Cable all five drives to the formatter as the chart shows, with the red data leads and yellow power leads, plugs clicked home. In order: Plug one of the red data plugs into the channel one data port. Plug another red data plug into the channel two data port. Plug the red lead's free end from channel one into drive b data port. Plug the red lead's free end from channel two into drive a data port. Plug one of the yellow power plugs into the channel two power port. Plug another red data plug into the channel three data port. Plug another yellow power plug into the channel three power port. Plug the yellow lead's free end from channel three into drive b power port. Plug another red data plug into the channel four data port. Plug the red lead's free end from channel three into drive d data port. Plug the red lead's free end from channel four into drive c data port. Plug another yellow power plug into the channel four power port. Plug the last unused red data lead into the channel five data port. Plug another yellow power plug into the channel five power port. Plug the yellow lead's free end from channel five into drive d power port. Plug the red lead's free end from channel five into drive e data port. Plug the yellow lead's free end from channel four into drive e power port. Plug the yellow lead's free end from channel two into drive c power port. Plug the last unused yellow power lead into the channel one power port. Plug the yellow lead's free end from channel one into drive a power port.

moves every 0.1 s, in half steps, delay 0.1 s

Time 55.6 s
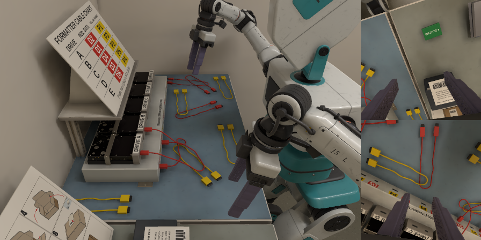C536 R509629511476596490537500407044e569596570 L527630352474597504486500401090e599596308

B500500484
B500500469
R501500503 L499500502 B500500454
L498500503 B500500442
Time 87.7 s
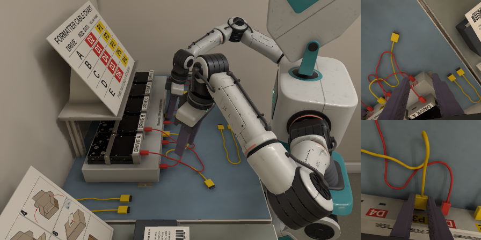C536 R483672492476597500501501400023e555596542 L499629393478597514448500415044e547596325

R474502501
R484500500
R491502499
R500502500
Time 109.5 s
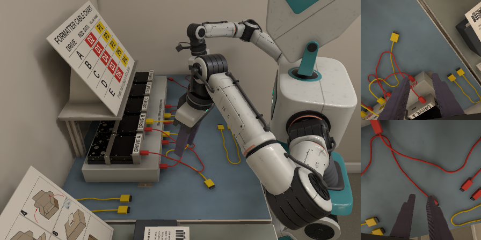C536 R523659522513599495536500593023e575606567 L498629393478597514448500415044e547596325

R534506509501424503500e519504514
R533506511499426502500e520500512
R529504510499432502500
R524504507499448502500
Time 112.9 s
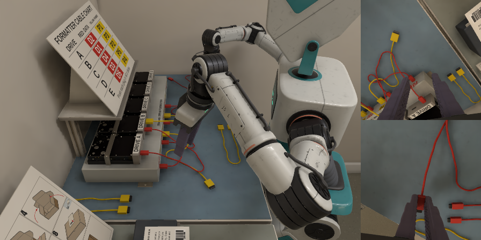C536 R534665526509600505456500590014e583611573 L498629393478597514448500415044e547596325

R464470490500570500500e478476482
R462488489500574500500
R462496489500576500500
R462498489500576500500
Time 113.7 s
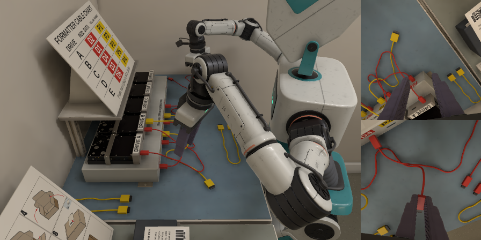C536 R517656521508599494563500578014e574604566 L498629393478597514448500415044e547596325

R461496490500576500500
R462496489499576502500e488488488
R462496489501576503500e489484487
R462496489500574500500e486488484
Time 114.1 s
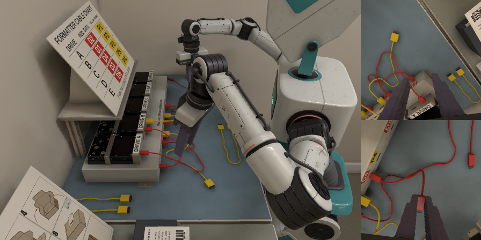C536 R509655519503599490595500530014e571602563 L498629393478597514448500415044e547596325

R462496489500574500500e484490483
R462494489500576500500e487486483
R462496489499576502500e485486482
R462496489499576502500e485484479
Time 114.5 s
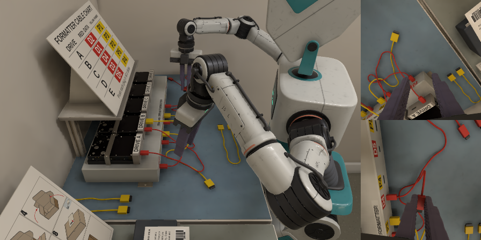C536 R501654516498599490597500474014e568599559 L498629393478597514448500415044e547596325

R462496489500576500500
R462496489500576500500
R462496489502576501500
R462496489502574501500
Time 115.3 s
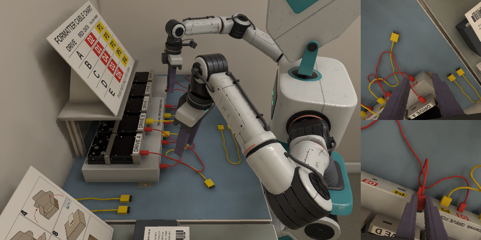C536 R485652512490599497524500403014e559594547 L498629393478597514448500415044e547596325

R439522496501528503500
R454518498501510503500
R477510500
R493504500
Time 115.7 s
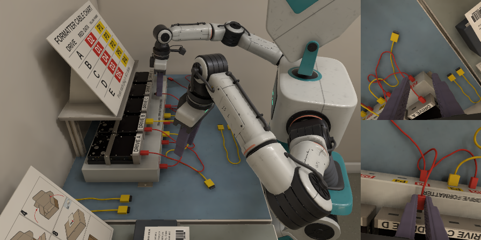C536 R473656511490599500500500400014e550598535 L498629393478597514448500415044e547596325

R499500502
hold
R498500499
R494500499500502500500
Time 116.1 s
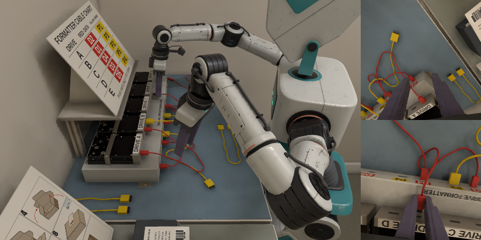C536 R472657511489599500500500400014e550598534 L498629393478597514448500415044e547596325

R488500500
R486500501
R484500500
R482500499
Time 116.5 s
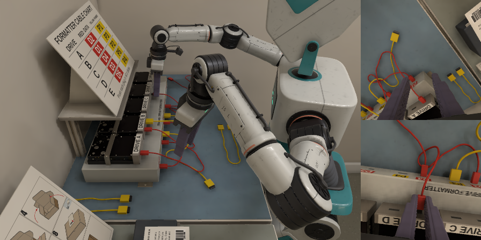C536 R469657511490599500499500400014e548599531 L498629393478597514448500415044e547596325

R479500499
R477500500
R474500501
hold
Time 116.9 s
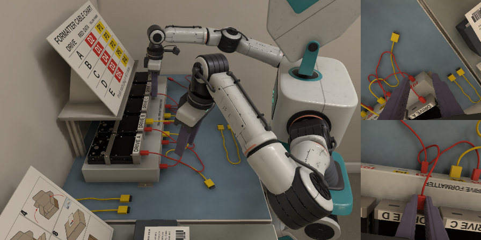C536 R467657511491600500499500400014e546601525 L499629393478597514448500415044e547596325

hold
R490500501
R497500501
R504500500
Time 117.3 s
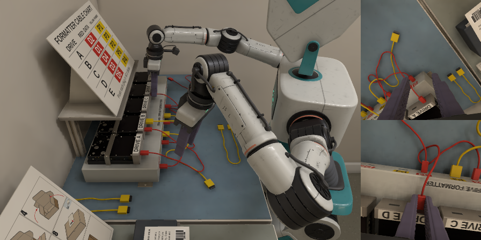C536 R467657511491600500499500400014e545601524 L499629393478597514448500415044e547596325

R507500500
R507500500
hold
hold
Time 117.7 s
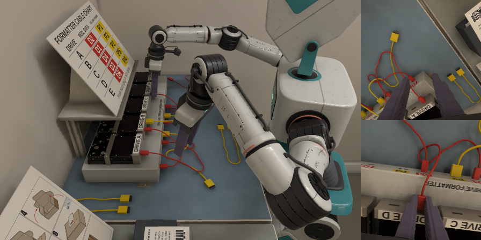C536 R467657511488599500499500400014e547600529 L498629393478597514448500415044e547596325

R507500500499500497530
hold
hold
hold
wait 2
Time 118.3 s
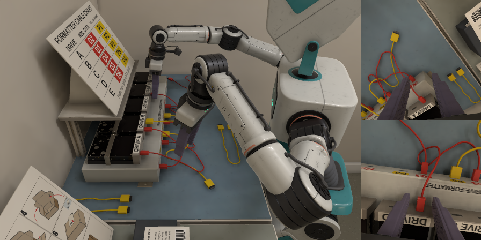C536 R468657511489599500499500400044e547600529 L498629393478597514448500415044e547596325

R507494500e509488508
R521482501
R533472518501506503500
R542470542500514504500
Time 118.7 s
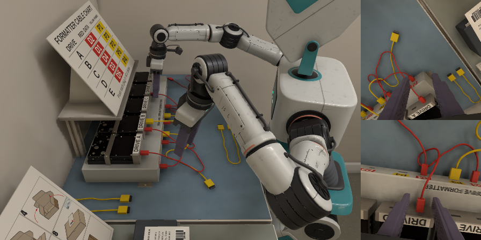C536 R469656511489599500499500400044e549597531 L498629393478597514448500415044e547596325

R537476570500520507479
R523488593501528510500e551488571
R513498606502532513500e548496564
R509500608502534513500e547496554
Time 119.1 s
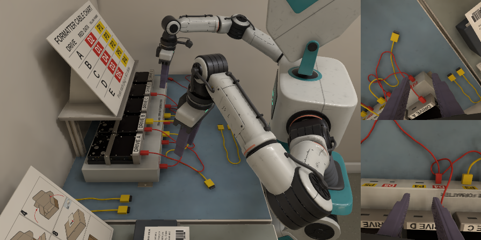C536 R477650522484599502487500401044e559593547 L498629393478597514448500415044e547596325

R508500610503534511500
R508498610505532510500
R510502611507532511500
R511500609507534511500
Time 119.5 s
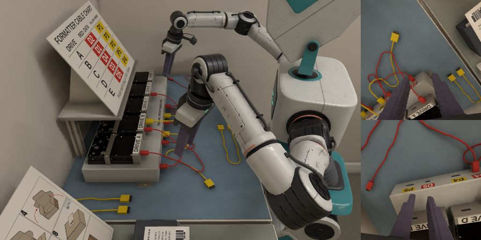C536 R479650546477597509463500407023e568594557 L498629393478597514448500415044e547596325

R509500608507534511500e529502525
R509502608508534510500e524504519
R507514600508530510500e518508516
R507534584508526507500
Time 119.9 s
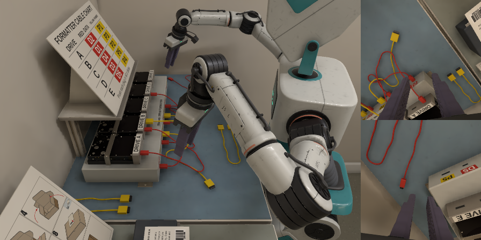C536 R481650573472594522438500421023e575595563 L498629393478597514448500415044e547596325

R505544557506518506500
R502546527
R500534507502502501500
R500516500
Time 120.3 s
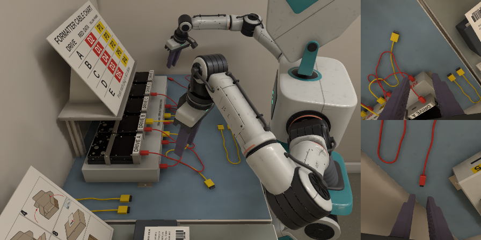C536 R483658586472592529428500431023e577599566 L498629393478597514448500415044e547596325

hold
hold
hold
R498516499
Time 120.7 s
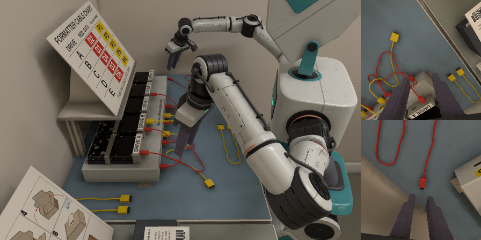C536 R483661586472591530428500431023e577600567 L498629393478597514448500415044e547596325

R498536499500498500500
R500556500
R500564500500498500500
R500556500e498516503
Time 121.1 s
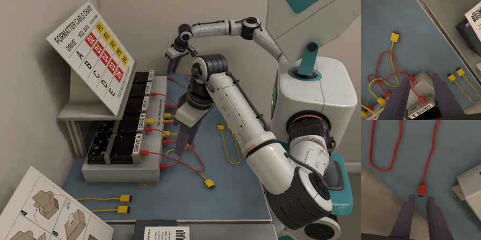C536 R483670586472591529428500430023e577603568 L498629393478597514448500415044e547596325

R500542500
R500522500
hold
hold
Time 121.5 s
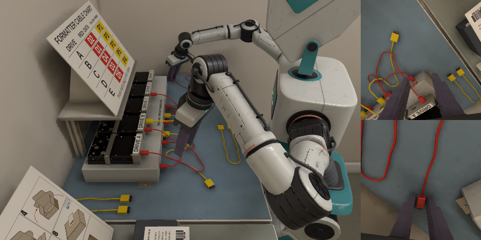C536 R483678586472591529429500430023e576606568 L498629393478597514448500415044e547596325

R500498500500500500477
hold
hold
hold
hold
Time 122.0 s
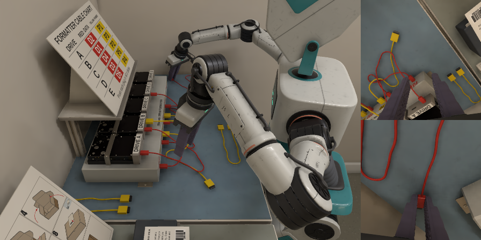C536 R483677586472591529429500430014e576606568 L498629393478597514448500415044e547596325

hold
R500482500
R503460499500498500500
R514434499500496500500
R527420498500494500500
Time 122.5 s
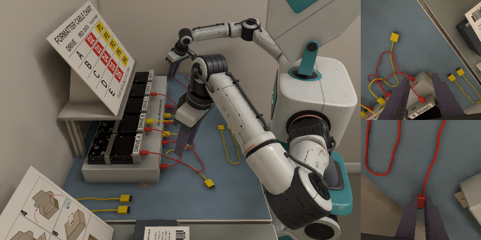C536 R483673586471591529429500429014e577605568 L498629393478597514448500415044e547596325

R539418482500488500500e546464514
R543428456498482499500
R526448427499480497500
R501468402499478497500
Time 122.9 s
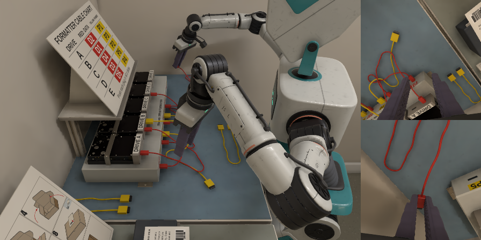C536 R490656581468591526436500423014e587598571 L498629393478597514448500415044e547596325

R488484389500478500500e482480484
R483488386500478500500e476478478
R483488389500480500500e469478474
R480488390498480499500
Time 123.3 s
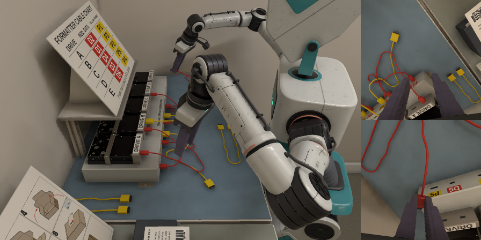C536 R489651559465591521449501414014e584593568 L498629393478597514448500415044e547596325

R480488390497478501500
R482488391499478502500
R483488389500478500500e461482460
R482488388500478500500e460480454
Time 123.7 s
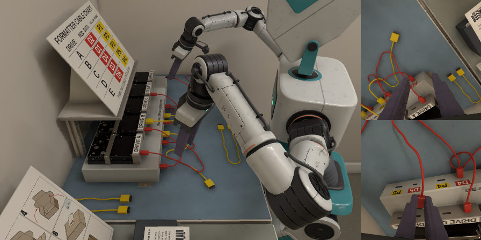C536 R485648535461591515463500407014e576590562 L498629393478597514448500415044e547596325

R480486390499478502500e460484454
R482488391497478501500e459488452
R482488391498480499500e458490446
R480488390500480500500e458492442
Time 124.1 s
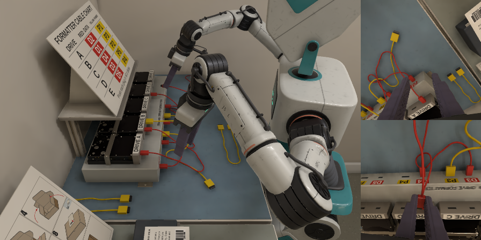C536 R480646511460591509479500402014e567586551 L498629393478597514448500415044e547596325

R480492390499478502500e460494438
R479500396499478502500
R476528420499484502500
R476554448499490502500
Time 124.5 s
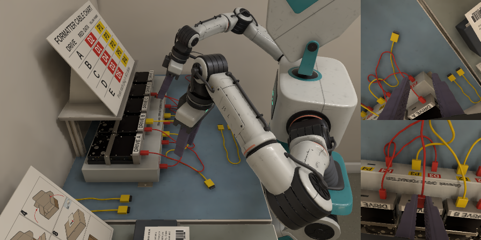C536 R476644487459591502495500400014e558586538 L498629393478597514448500415044e547596325

R480558476
R488544493
R494524499
hold
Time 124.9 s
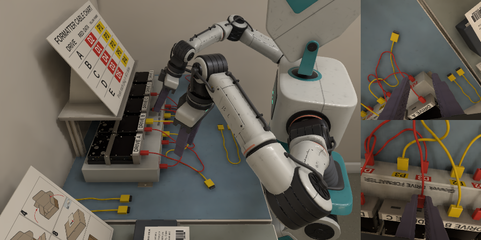C536 R472656480458591500499500400014e552591533 L498629393478597514448500415044e547596325

hold
hold
R495500501
R488500500
R486500501
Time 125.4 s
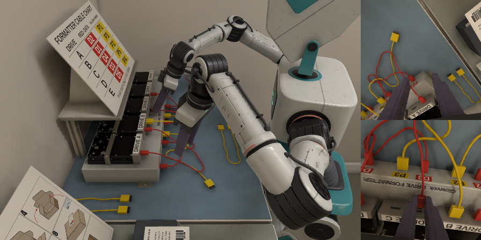C536 R471656480458591500499500400014e552592533 L498629393478597514448500415044e547596325

R484498500
R484498500
R481500500500500500500
R476500502e494502487
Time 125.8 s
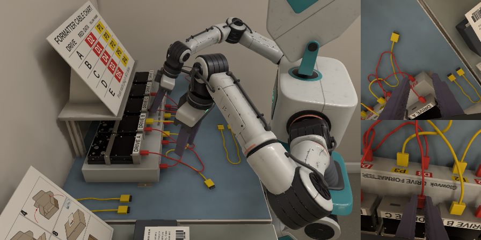C536 R468656480460591500499500400014e551593531 L499629393478597514448500415044e547596325

R474502501e496500488
R477502500
R483502501
R490502501
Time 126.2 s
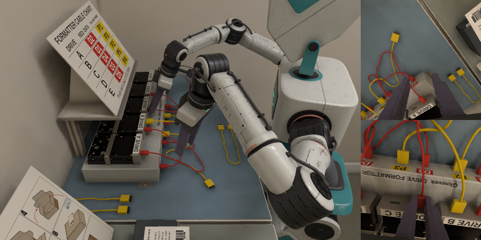C536 R467656480461592500499500400014e550593529 L499629393478597514448500415044e547596325

R497502501
R502502501
R506500501
hold
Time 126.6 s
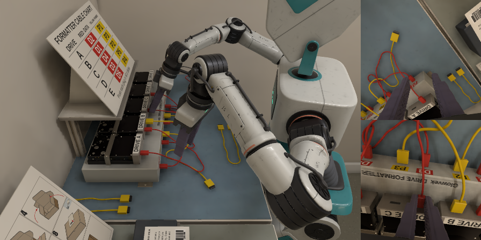C536 R467656480459591500500500400014e550593530 L498629393478597514448500415044e547596325

R507500500
hold
hold
R507500500499500497530
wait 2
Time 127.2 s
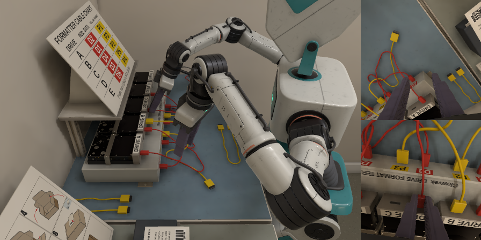C536 R467656480458591500499499400014e551593531 L498629393478597514448500415044e547596325

hold
hold
hold
R507494500
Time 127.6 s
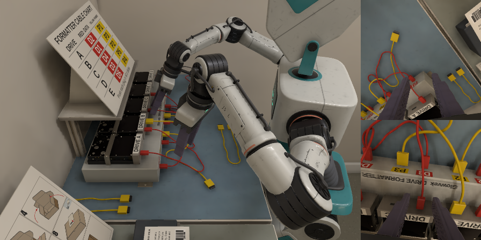C536 R468656480459591500499499400044e551593531 L498629393478597514448500415044e547596325

R523482500
R547472500501510498500
R573468500500526496500e527456509
R593474498499544495488e529448499
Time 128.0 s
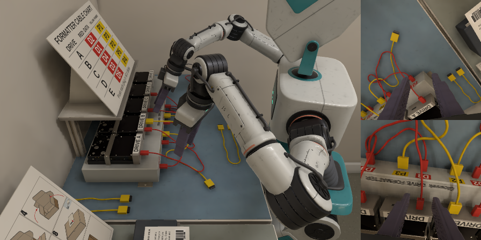C536 R473653480459591501496500400044e553590533 L498629393478597514448500415044e547596325

R604488498500562493500e524450484
R610498497498574492500e517456473
R611500495496578491500e515462472
R611502498495578490500e516466474
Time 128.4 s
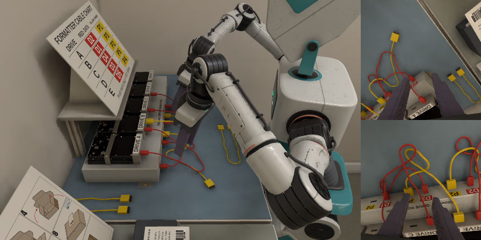C536 R495649479466593516455499411038e558579531 L498629393478597514448500415044e547596325

R611502498494578491500e518468478
R611502495492576493500e519472484
R611502495492576493500e521474492
R603516497492572493500e518480497
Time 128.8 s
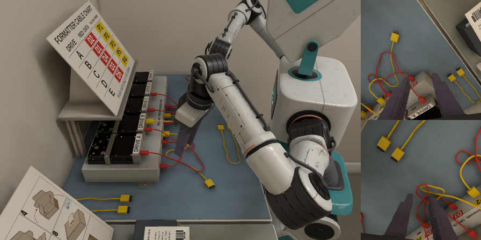C536 R519649478483595526414499450032e563571527 L498629393478597514448500415044e547596325

R586540496493562496500
R560554497495544497500
R529552499
R508538498
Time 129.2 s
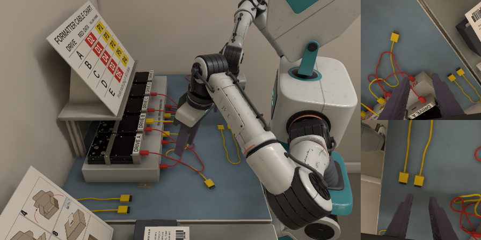C536 R536655477496596527401499489032e565569526 L498629393478597514448500415044e547596325

hold
hold
R500500500500502500500
hold
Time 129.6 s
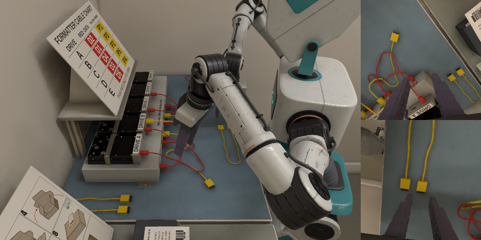C536 R538661477498597526400500494032e564570526 L498629393478597514448500415044e547596325

R500500500
R500508500
R500526500
R502548501
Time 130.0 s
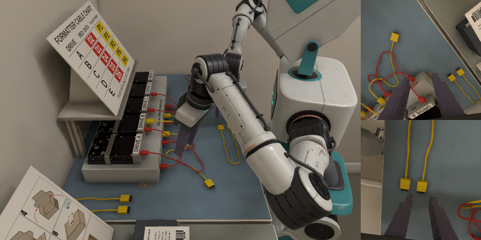C536 R538661477499597526400500495032e563571526 L498629393478597514448500415044e547596325

R502564501500502500500
R500564500
R500550500
R500530500
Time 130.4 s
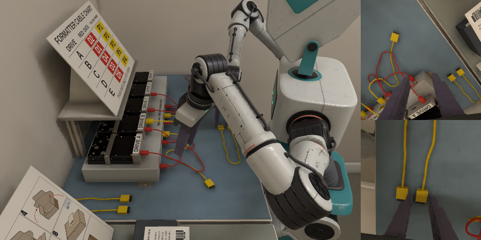C536 R538674477499596526400500496032e559575524 L498629393478597514448500415044e547596325

R500512500
hold
R500500500
R500500500500500500468
hold
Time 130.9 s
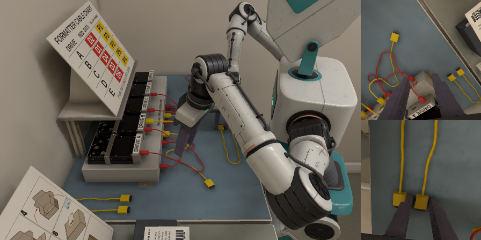C536 R538678477499596526400500496032e557577523 L498629393478597514448500415044e547596325

hold
hold
hold
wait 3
R500480500e511486502
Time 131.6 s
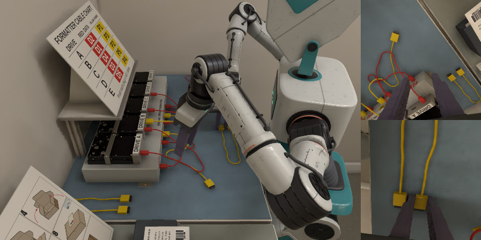C536 R538678477499596526400500496023e557577523 L498629393478597514448500415044e547596325

R495458504500498500500e519478511
R481442524500482500500e528482536
R465442546500464500500e533490557
R446462570500446500500e532508578
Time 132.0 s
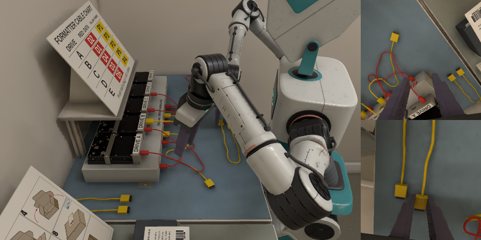C536 R537670479497597526401500490023e561574527 L498629393478597514448500415044e547596325

R434484586500434500500e530524589
R428498595501428498500e533536592
R428500595502426501500e539540587
R427500594502426501500e540544581
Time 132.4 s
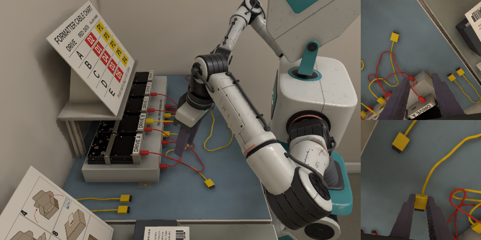C536 R525665494488597522412500452023e568578545 L498629393478597514448500415044e547596325

R427498594502426501500e541544572
R427500594502426501500e538546561
R428500592502426501500e531546549
R429504590502428501500e520544536
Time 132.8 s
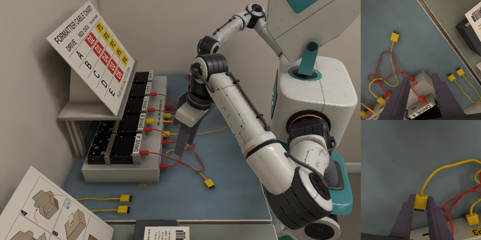C536 R510665515478597512451500413023e577588561 L498629393478597514448500415044e547596325

R431510575502436501500
R439514512502460501500
R446518451
R459524445
